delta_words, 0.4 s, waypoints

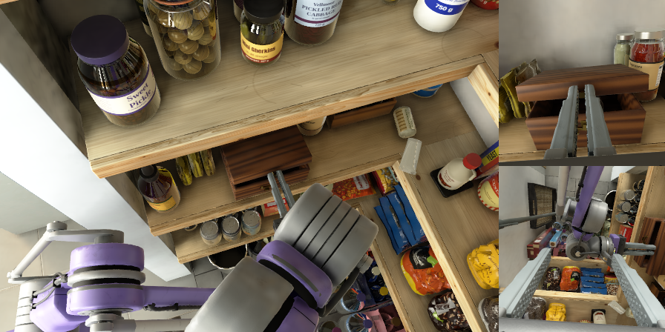R 68 595 84, 0 100 0, -30 0 95, 80. L 60 835 321, -29 10 95, 96 0 30, 8. Camera 952, 0 92 39, 100 0 0

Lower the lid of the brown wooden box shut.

R right 0 L right 2 down 25 near 4 tipaway 0 close 8
